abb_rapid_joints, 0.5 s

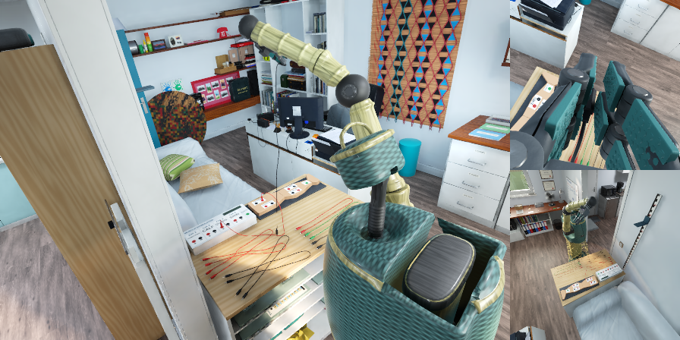R joints 158 5 23 45 -71 -115 -103, 709 -346 1756, 1 -77 -64, -100 -2 0, 11. Torso joints 650. Base. Camera -257 654 1954, 69 -54 -48, -66 -74 -13
MoveAbsJ [157.9,5.5,23.1,44.9,-70.5,-115.1,-102.9], vmax, fine, tool0;
g_MoveTo 10.9;
Set_torso [650.1];
Set_base [0.0,0.0,0.0];

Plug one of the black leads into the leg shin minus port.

MoveAbsJ [155.9,3.7,0.3,47.4,-48.6,-115.1,-89.6], vmax, fine, tool0;
g_MoveTo 0.0;
Set_base [0.1,0.0,0.0];
